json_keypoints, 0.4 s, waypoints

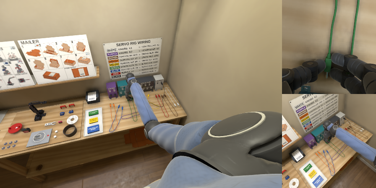R 891 -448 22, 1 0 -100, 27 96 0, 7, tips 0 -17 176, 15 13 178, -15 12 178. Base. Head -34 45. Camera 124 -51 943, 59 -39 -71, -55 -83 0
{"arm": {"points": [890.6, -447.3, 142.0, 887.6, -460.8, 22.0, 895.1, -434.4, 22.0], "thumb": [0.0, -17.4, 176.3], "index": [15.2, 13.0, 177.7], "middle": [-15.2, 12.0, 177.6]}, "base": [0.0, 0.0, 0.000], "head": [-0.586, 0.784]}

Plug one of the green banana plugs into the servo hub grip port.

{"arm": {"points": [881.1, -472.0, 185.8, 879.4, -481.2, 65.8, 884.9, -461.9, 65.9], "thumb": [0.0, -3.5, 170.3], "index": [15.2, 3.0, 173.7], "middle": [-15.2, 2.0, 173.4]}, "head": [-0.584, 0.784]}
